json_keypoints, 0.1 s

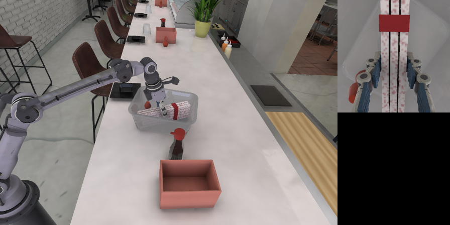R 592 -215 1133, 26 -12 -96, -44 -90 0, 37. Camera 100 -630 1670, 61 47 -64, 66 -75 8
{"arm": {"points": [560.4, -200.5, 1248.2, 604.4, -190.1, 1133.5, 579.6, -240.9, 1133.3]}}

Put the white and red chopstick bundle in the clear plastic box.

{"arm": {"points": [560.5, -200.3, 1248.5, 608.4, -181.9, 1133.8, 575.7, -248.9, 1133.6]}}
